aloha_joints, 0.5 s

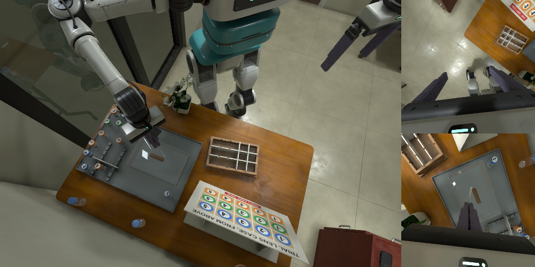R joints 77 96 -90 113 -95 70 3, 357 -476 118, 13 3 -99, 26 -97 0, 3. L joints 106 32 -74 97 -72 112 -109, 420 133 380, 0 0 -100, 0 -100 0, 128. Torso joints 365. Base. Camera 652 -419 852, -34 15 -93, 38 93 1
[1.853, 0.553, -1.291, 1.696, -1.258, 1.954, -1.903, 1.00, 1.341, 1.674, -1.574, 1.968, -1.649, 1.214, 0.045, 0.02, 0.365, 0.000, 0.000, 0.000]

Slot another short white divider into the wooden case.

[1.853, 0.555, -1.290, 1.695, -1.257, 1.954, -1.904, 1.00, 1.425, 1.349, -1.627, 2.044, -1.792, 1.311, 0.816, 0.00, 0.364, 0.000, 0.000, 0.000]
